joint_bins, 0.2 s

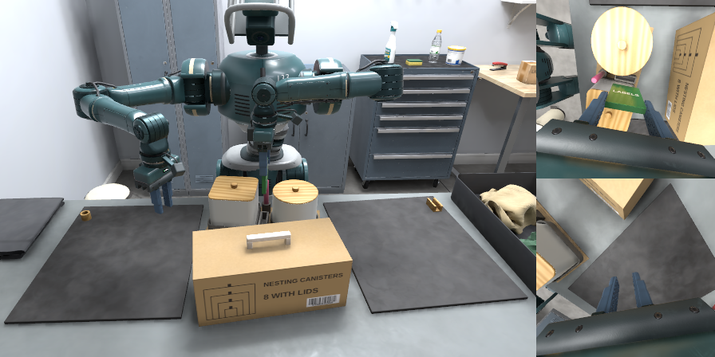R joints 96 54 -93 102 -86 92 -12, 460 -261 173, -1 0 -100, 86 -50 0, 25. L joints 108 17 -94 113 -74 85 -3, 334 -2 216, 0 1 -100, 99 -14 0, 61. Torso joints 430. Base. Camera 1255 -32 696, -87 4 -49, 4 100 0

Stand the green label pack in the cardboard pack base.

128 128 128 128 128 128 128 57 127 126 127 127 127 127 129 131 128 128 128 128
